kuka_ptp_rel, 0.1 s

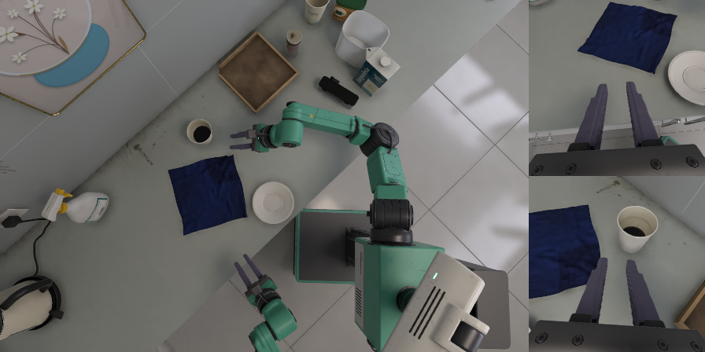R joints -17 57 33 103 -115 59 -5, 507 -418 124, 76 -2 -65, -2 -100 0, 25. L joints 55 41 -54 116 -123 64 17, 464 -35 142, 51 -54 -67, -73 -69 0, 25. Torso joints 747. Camera 401 -214 1148, 0 -9 -100, -100 -3 0

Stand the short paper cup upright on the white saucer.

R: PTP_REL {A1 0.40, A2 0.59, A3 -0.02, A4 0.52, A5 -1.51, A6 0.96, A7 2.78}
L: PTP_REL {A1 0.03, A2 1.36, A3 0.78, A4 0.29, A5 1.55, A6 -0.03, A7 -0.94}
